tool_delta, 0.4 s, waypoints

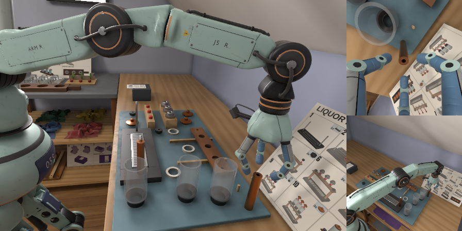R 231 304 403, 5 100 -2, 98 -5 20, 52, tips 0 -34 147, 29 17 146, -29 17 146. Base. Camera 449, 3 41 91, 100 -7 0

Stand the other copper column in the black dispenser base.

R501498530500500500468t500519500i485492500m516491500 B500500500
